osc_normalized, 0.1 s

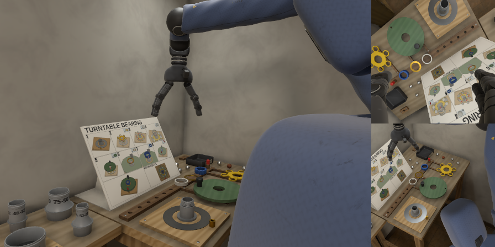R 768 68 321, 0 0 -100, -2 100 0, 152, tips 0 -92 177, 15 90 178, -15 90 178. Base. Camera -158 346 417, 94 -32 -15, -32 -95 4

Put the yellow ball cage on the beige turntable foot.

[0.013, -0.142, -0.072, -0.003, -0.002, 0.060, -1.00, 0.000, 0.000, 0.000, 0.000, 0.000, 0.000, 0.000, 0.000, 0.000, 0.000, 0.000, 0.000]
